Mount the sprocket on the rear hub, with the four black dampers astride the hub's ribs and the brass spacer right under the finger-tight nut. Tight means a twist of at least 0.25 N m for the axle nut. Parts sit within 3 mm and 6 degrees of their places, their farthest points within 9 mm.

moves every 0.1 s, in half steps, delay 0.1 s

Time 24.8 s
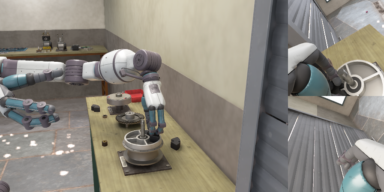C517 R448546408599489507511540409119t521486652i530630654m506630655e361646397 L508603488499600503467497594021t521462653i530421655m506421655e421573584

L488404517500486484500t500509500i500489500m500490500e495456557
L475392535497482476500t500511500i499491499m500490500e491458586
L465404551494478475500t500511500i499492499m500490500e484468606
L457428572494476475500t500511500i499492500m500490500
L452448583492478475500t500511500i500491500m500490500
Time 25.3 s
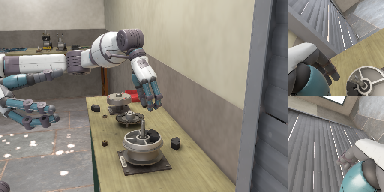C517 R448545408599489507511540409119t521486652i530630654m506630655e361645397 L502579499519598502452508587051t522477653i530406655m505406655e418564607

L446468593491478478500
L443482598489478480500
L441498598488480484500e440524623
L441508598489480486500
L443516599487480489500
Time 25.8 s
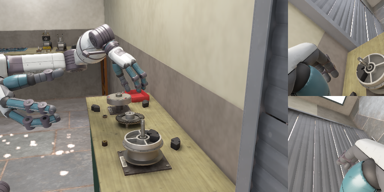C517 R448546408599489507511540409119t521486652i530630654m506630655e361646397 L487574525538593498438527574065t521485653i530400655m505399655e403570641

L445522599486480491500
L445526599486480493500e417538595
L446528597485480495500e412532590
L446532597484480500500e406532583
L448536596482480504500e403530578
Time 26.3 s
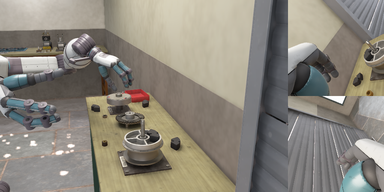C517 R448546408599489507511540409119t521486652i530630654m506630655e361646397 L473580551545589492428541556065t521485653i530400655m505399655e380580667

L448536594483482506500e400522573
L450540594481482508500e395516568
L450540594480482513500e393506560
L450542594481482515500e388496557
L452542593482482519500
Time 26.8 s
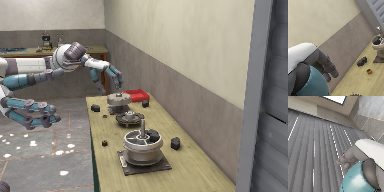C517 R448546408599489507511540409119t521486652i530630654m506630655e361646397 L458591576540590484417543535065t521485653i530400655m505399655e350584685

L454544593482482521500
L455546590483482523500
L455546589483482524500
L454546587482484527500
L458546584484484528500
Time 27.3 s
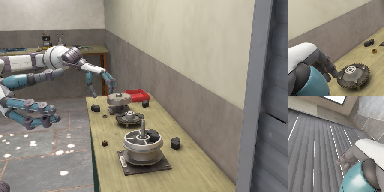C517 R448546408599489507511540409119t521486652i530630654m506630655e361646397 L445603599524593473405528514065t522485653i530400655m505399655e322577695

L459548581484484528500
L463548578486486528500
L465546572488486527500
L470546566490488527500
L478556565493488524500m493508500
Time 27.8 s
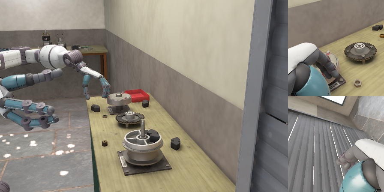C517 R447546406599489506511541409119t521486652i530630654m506630655e361646396 L434613617506593463400507501065t522485653i530400655m509398654e305569697

L488548544495490515500m497502500
L498524517498496509500m498500500
L498500500m500499500
hold
hold
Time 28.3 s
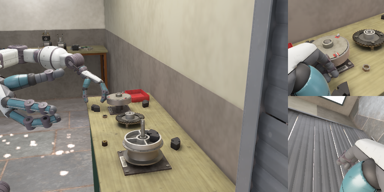C517 R448546408599489507511540409119t521486652i530630654m506630655e362645397 L432619623501592461400500497065t522485653i530400655m506399654e303568697

hold
hold
L502500500
hold
hold
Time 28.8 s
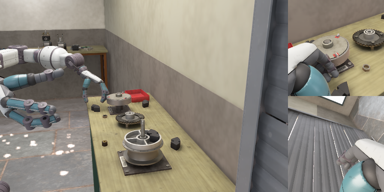C517 R448546408599489507511540409119t521486652i530630654m506630655e362645397 L432619623501592461400500497065t522485653i530400655m506399654e303569697

hold
L500512500
L500522500
L500530500
L500532500
L500528500
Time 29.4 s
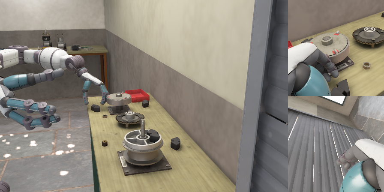C517 R448546408599489507511540409119t521486652i530630654m506630655e362645397 L432624623501592461400500497065t522485653i530400655m506399654e303569697

L499522502502500500500
L498514500
L500504500
hold
Lt500498500i500502500m500502500
Lt500494500i500505500m500505500
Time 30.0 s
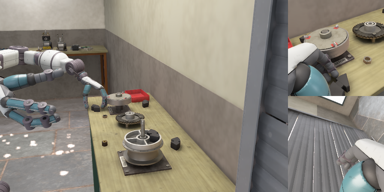C517 R448546408599489507511540409119t521486652i530630654m506630655e362645397 L432628623501592462400500497065t522485653i530400655m506399654e303570697

L500500500t500491500i500509500m500508500
Lt500489500i500510500m500510500
Lt500489500i500511500m500511500
Lt500490500i500511500m500511500
Lt500503500i500499500m500511500
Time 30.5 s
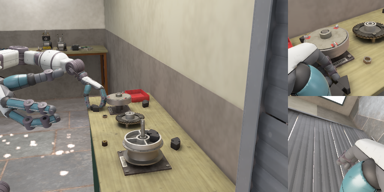C517 R448546408599489507511540409119t521486652i530630654m506630655e362645397 L432628623501592462400500497040t521473654i530411655m506414654e303570697

Lt500498499i500504499m500499500
Lt501490498i500508498m500498499
Lt502481496i500513497m500499498
Lt502480496i499513497m500503498
Lt503480496i499516497m500505499
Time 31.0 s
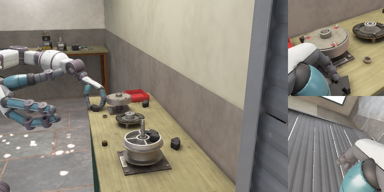C517 R448546408599489507511540409119t521486652i530630654m506630655e362645397 L432628623501592462400500497036t520471653i530412655m506417653e303570697

Lt503482496i499517496
hold
Lt504483496
L500496498500498500500
L503478493500496500500
L509456484502492500500
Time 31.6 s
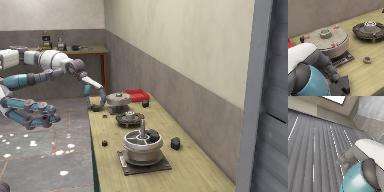C517 R448546408599489507511540409119t521486652i530630654m506630655e362645397 L432627623502592462400500496033t520470653i530412655m506420653e303570697

L517436459504484501500
L528426434505476503500e571524496
L536432418505472505500
L540442408507470503500
L543454402507470503500
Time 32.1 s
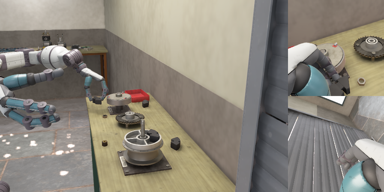C517 R448546408599489506510540409119t521486652i530630654m506630655e362645397 L439611608507594465403499477033t520470653i530412655m506421653e325577694

L544458399506470501500e659536451
L544464397504470501500e664526435
L545468395504470501500e664520421
L545474393504470501500e661512407
L545476393504470501500e653504397
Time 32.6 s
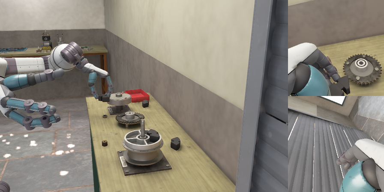C517 R448546408599489506510540409119t521486652i530630654m506630655e362645397 L451600582515595472413499451033t520470653i530412655m506420653e367584676

L545480393504470501500t505483496e641494389
L547482393504470499500e626458391
L546484391502470500500e611420394
L545484393501470498500e596400393
L545486395501470498500e583396390
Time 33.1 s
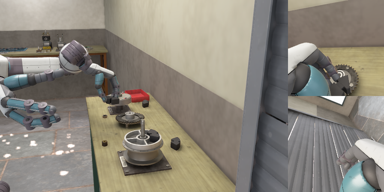C517 R448546408599489506510540409119t521486652i530630654m506630655e362645397 L465595551523595479433500426033t522470653i530412655m506420653e399570648

L546490397501470498500e573396380
L547492395499470496500e560396377
L547492395499470496500e548396370
L546494397499470496500e538402364
L546496397497472495500e527418360
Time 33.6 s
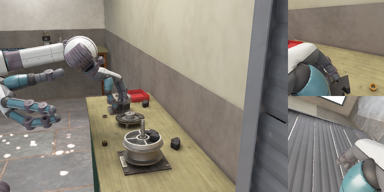C517 R448545408599489506510540409119t521486652i530630654m506630655e362645397 L478593523530594487456501410033t522470653i530412655m506421653e414543613

L548502396497472495500e527468360
L548506398497472495500e528512362
L546520407497472495500
L541526419497476495500
L530526444497484495500
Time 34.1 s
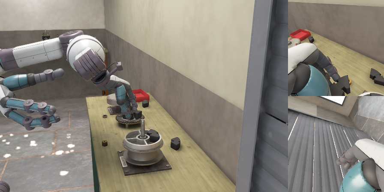C517 R448546408599489506510540409119t521486652i530630654m506630655e362645397 L490595500536593493479500402033t522470653i530412655m506421653e420543577

L517524469499492496500
L508516490
hold
hold
hold
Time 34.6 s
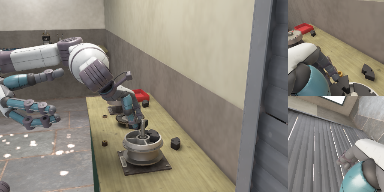C517 R448546408599489507511540409119t521486652i530630654m506630655e362645397 L494599494538592494485500401033t522470653i530412655m506421653e420546571

hold
hold
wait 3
L498506499500504498500
L498512499500508498500
L498518500
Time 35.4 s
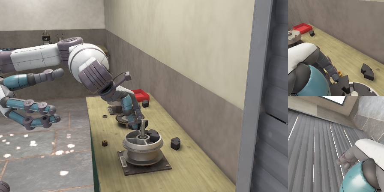C517 R448546408599489507511540409119t521486652i530630654m506630655e362645397 L493601493539592493482500402033t522470653i530412655m506421653e420547572

L500518500e500504502
L500520498e500504500
L500516498
hold
L500502500
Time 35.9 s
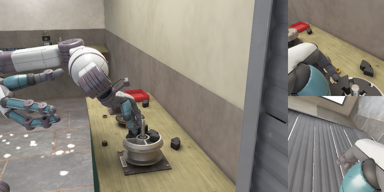C517 R448546408599489507511540409119t521486652i530630654m506630655e361645397 L493605493539592493481500402033t522470653i530412655m506421652e421548573

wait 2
Lt502491498i500509498
Lt500501500i500501500
Li500499500m500499500
hold
Lt501500500i500499500m500498500
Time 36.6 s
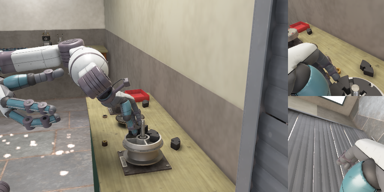C517 R448546408599489507511540409119t521486652i530630654m506630655e361645397 L493605493539592493481500402037t521472653i530409655m506420652e421548572

Lt500501500m500498500
Lt500502500i500498500m500496501
Lt500502500
Lm500498500
Lt501500500i500501500
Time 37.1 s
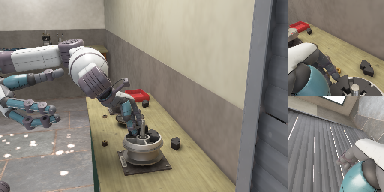C517 R448546408599489507511540409119t521486652i530630654m506630655e361645397 L493605493539592492481500402042t521474653i530407655m506417653e421548572

L500488500t500499500i500502500m500497500
L500468500
L502460501500506502500
L502468501501516506500m500498501
L504482501502526510500t500497500i500506499m500501501e497476521
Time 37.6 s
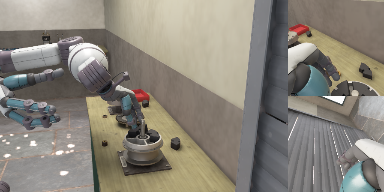C517 R448546408599489507511540409119t521486652i530630654m506630655e361645397 L493598493535593490473500404042t521473653i530409655m506413653e420545574

L504494501503532512500t500494500i500509499m500505501
L504500501503534514500t500491501i500507500m500508501
L506500501503536514500t500496500i500505500m500504500
L506500501503536512500t500496500i500505500m500504500
L506500499505536511500t500500499i500501500m500501500
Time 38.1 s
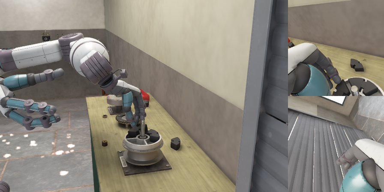C517 R448546408599489507511540409119t521486652i530630654m506630655e361645397 L494598493521597485447499416026t522466653i530419655m506420654e420542581

L506500499507536511500t500491498i499505498m500503499e498492519
L506500499507536511500t499500500i500501500m500501500
L504502499507536511500t500501500
L503502497509536510500t501491497i500507498m500504499
L503502497509536510500t500501500i500500501m500500501e497496515
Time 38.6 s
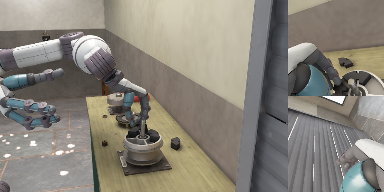C517 R448546408599489507511540409119t521486652i530630654m506630655e362645397 L495598493506599488422498438019t522462652i530423654m506422654e419542586

L505500497508536508500t500498500i500502500m500501500
L506500499510534506500t501492498i500506498m500503499
L503502497510532506500t500502501i500498500m500499500
L501508498507526504500i500496501e499498506
L501516498505518503500
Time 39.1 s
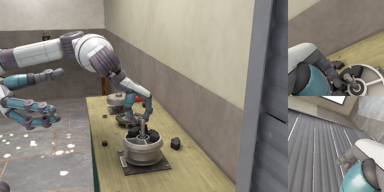C517 R448546408599489507511540409119t521486652i530630654m506630655e362645397 L495599492497600497407496464016t522459652i530424654m506423654e419541588

L502526500
L500534500500502502500
L500536500
L500534498
L498536499m500499501
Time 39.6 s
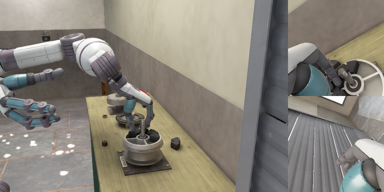C517 R448545408599489507511540409119t521486652i530630654m506630655e362645397 L496604492498600498405497467019t521462653i530424654m506423654e419544588

L498536499i500497501m500498501
hold
Lm500497501
Li500496502m500497502
L500522498m500498501e501504496
L500502498t500495499i500500501m500500501e498492499
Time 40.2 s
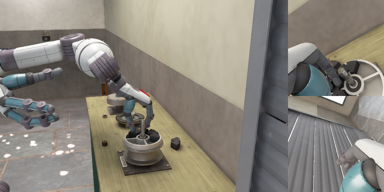C517 R448545408599489507511540409119t521486652i530630654m506630655e362646397 L496604492498600498405498467019t521462653i530423654m506423654e419544588

L499486521500506498500t500497499i500498500m500499500e496486526
L500476562499514486500t500505500i500492500m500493500e485482584
L498472597497520476500t500516501i500485500m500486500e473484630
L495478612498524474500t500518501i500485500m500485500e465494640
L498486613500524473500i500490500m500490500e456502639
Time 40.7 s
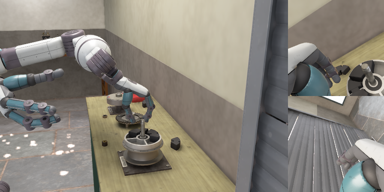C517 R448545408599489507511540409119t521486652i530630654m506630655e361646397 L496599510513599497403512481042t521472653i530410654m506410654e414540612

L501488611500524473500e447504635
L499490609502524475500e443510626
L499490611505524476500e437514619
L500490613507522478500e432512612
L502494613510522481500e429514603
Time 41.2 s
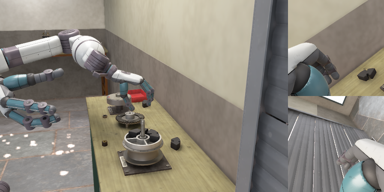C517 R448545408599489507511540409119t521486652i530630654m506630655e361646397 L497595543537593495407537506052t521478653i530406654m506406654e398543645

L501496611510522483500e428518595
L501498611513522485500e424512588
L501498611515520486500e425508577
L503498610516520490500e427502566
L503502608517520494500e431500557
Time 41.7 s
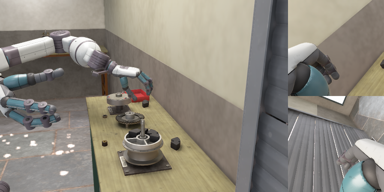C517 R448545408599489507511540409119t521486652i530630654m506630655e361646397 L498594569547588499415546527052t521478653i530406654m506406654e378545667

L503504608519520495500e432492551
L505504610520520497500e439480539
L505508610523518501500e447472529
L505512608524518505500
L504518606524518507500e465490518
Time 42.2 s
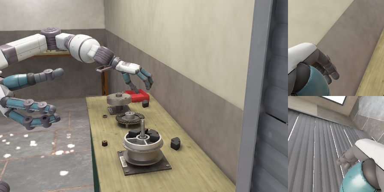C517 R448546408599489507511540409119t521486652i530630654m506630655e362646397 L499596599549587508423539551052t521478653i530406654m506406654e362540677

L506524605527516508500e472510519
L505534601527516510500e483520514
L505542593526516513500e490524511
L505550583526516514500
L504562569526514515500
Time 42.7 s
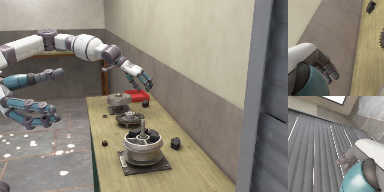C517 R448546408599489507511540409119t521486652i530630654m506630655e362646397 L500606626543588522429517569052t521478653i530406654m506406654e358545681

L504570551524514513500
L501566531517510512500
L502550516512506509500e518502490
L501528506507504504500
L500510500
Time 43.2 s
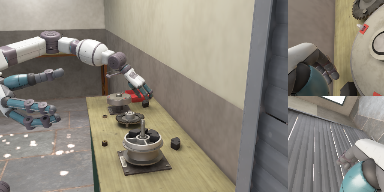C517 R448546408599489507511540409119t521486652i530630654m506630655e362645397 L500621634537587531435501576052t521478653i530406654m506406654e362548679

L498502500
hold
hold
L500512500
L500524500
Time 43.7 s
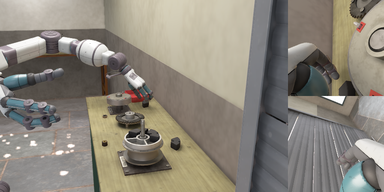C517 R448546408599489507511540409119t521486652i530630654m506630655e362645397 L500622634537587531435501576052t521478653i530406654m506406654e362548679

L500530502
L501530504
L500528502
L498522500
L500510500
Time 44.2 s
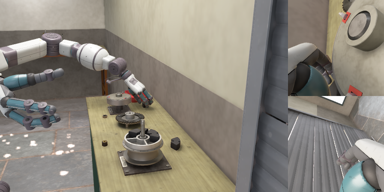C517 R448546408599489507511540409119t521486652i530630654m506630655e362645397 L500629635537587531435501576052t521478653i530406654m506406654e363551679

hold
hold
Lt500497500i500501500m500501500
Lt500493500i500504500m500505500
Lt500490500i500508500m500508500
Lt500489500i500511500m500511500
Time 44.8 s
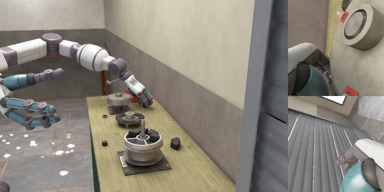C517 R448546408599489507511540409119t521486652i530630654m506630655e362645397 L500629635538587531435501576043t522472653i529409654m506410654e363551679

Lt500490500i500511500m500511500
Lt500501500i501504500m500501500
L499506502t500494498m500501499
Lt501485496i500505498m500502498
L499506502t502480494i500509497m500505497
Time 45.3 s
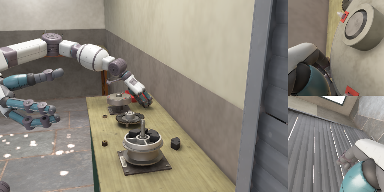C517 R448546408599489507511540409119t521486652i530630654m506630655e362645397 L500629635538587531435501576032t522467653i530415654m506414655e363551679

Lt501484496m500506498
Lt501485496i500511497m500510497
Li500510498
hold
L500500500t501485496m501508498
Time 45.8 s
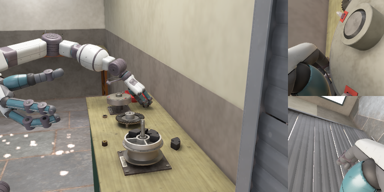C517 R448546408599489507511540409119t521486652i530630654m506630655e362645397 L500629635538587531435501576027t522464652i529418654m505415654e363551679

L499482494e501484496
L498460484500498502500t500488497i500506498m501507498
L497432462500496500500t500490498i500505499m500506498
L494420440500494500500t500491498i500504499
L496418423500492500500t500489497e516452480
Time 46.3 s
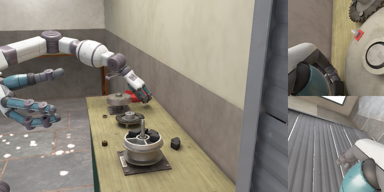C517 R448546408599489507511540409119t521486652i530630654m506630655e361645397 L499617627537588532433501574028t522465653i530418654m506416654e363545678

L495428415500492502500t500490497e526448471
L494434411500492502500t500488497i500505499e526456471
L495436407500492500500t501486496i500506498m500507498e531484474
L492444405500492500500t500487497i500505499m500506498
L494448403500494500500t500490498i500504500
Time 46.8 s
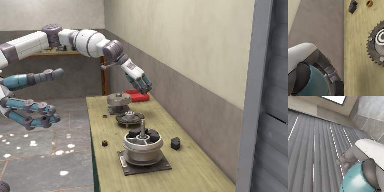C517 R448546408599489507511540409119t521486652i530630654m506630655e362646397 L497599603533588534427501569028t522465652i530418653m506416654e371537671

L495446399500494500500t500489497i500504499e539460456
L492452397498492500500t500490498i500504499e544460449
L493454399500492500500t500488498i500506499m501507499e541460447
L491458399500494500500e542462443
L492458397500494500500t500487497i500506499m500507498
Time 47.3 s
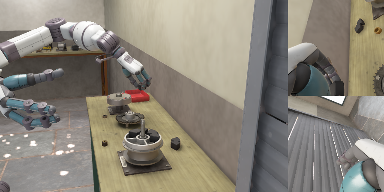C517 R448546408599489507511540409119t521486652i530630654m506630655e362645397 L495585573531588536423501563028t522465653i530419654m506416655e382526657

L492460395500492500500t500488497i500505499e551490439
L492464393500492500500
L494468393500492500500t500487496
L494468393500494500500t500488497e543470420
L492470393500494500500t501486496i500506498m501507498e538464415
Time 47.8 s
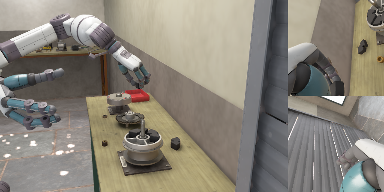C517 R448546408599489506510540409119t521486652i530630654m506630655e362645397 L493576547528588538419501558028t522465653i530418654m505416654e395521639

L491472391500492498500t500488497i500505499e537468411
L493474391500492498500e534470408
L493482391500494500500e533476404
L493486391500494500500e530480401
L493490389501492498500e530490399
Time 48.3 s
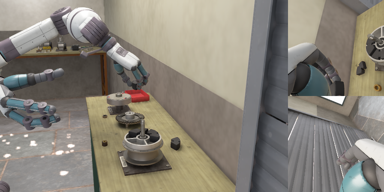C517 R448546408599489506510540409119t521486652i530630654m506630655e362645397 L491571518525588540415501552028t522465653i530418654m506416655e404514613

L493496389501492498500e539520401
L495504388500494498500t501487496i500505498
L495516390500494500500
L496528394500492500500t501485496i500507498m500508497e518512393
L495544400501492498500t501483496i500508498m500509497e514518400
